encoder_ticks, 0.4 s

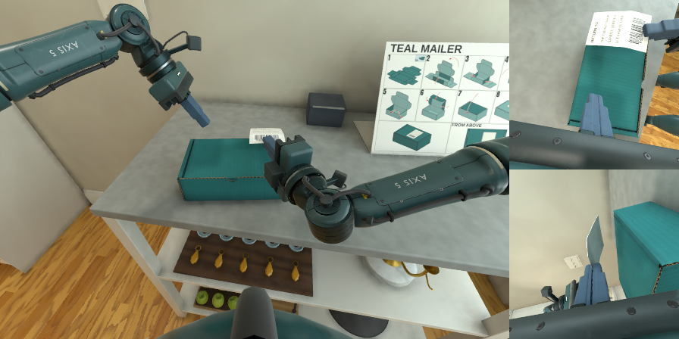R joints 93 34 -115 129 -15 -76 -160, 496 -31 137, 93 36 -5, -5 -1 -100, 0. L joints 98 34 -88 70 -62 79 -53, 568 117 150, 1 -51 -86, -100 -2 0, 0. Torso joints 332. Base. Head 0 42. Camera 113 0 407, 74 0 -67, 0 -100 0
3104,2435,739,3519,1872,1188,227,0,3164,2431,1044,2846,1345,2950,1450,0,332,0,0,2048,2047,2526

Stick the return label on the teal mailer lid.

3100,2297,730,3482,1896,1112,253,0,3160,2433,1042,2849,1344,2945,1450,0,336,0,0,2048,2046,2525
